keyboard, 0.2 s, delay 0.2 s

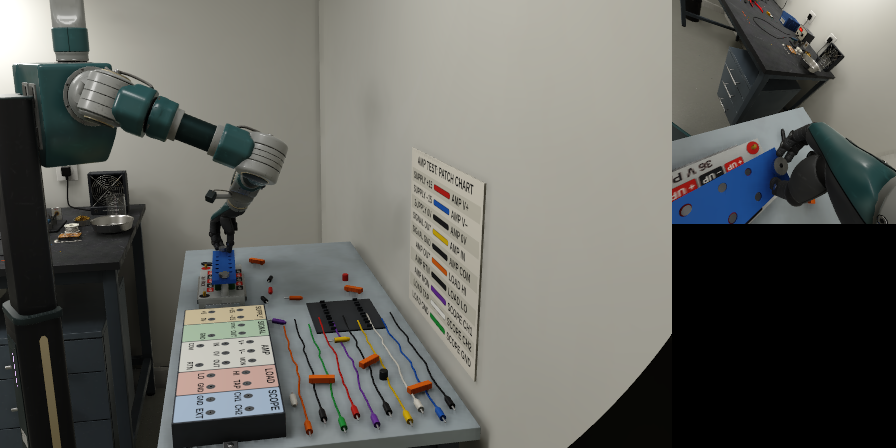R -319 538 1793, 1 100 -1, -68 2 73, 29, tips 15 25 125, 24 69 125, 6 69 125, -10 40 66, -22 40 59. Base. Camera 627, 0 26 97, 100 1 0

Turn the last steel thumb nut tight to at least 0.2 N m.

> r1 q22
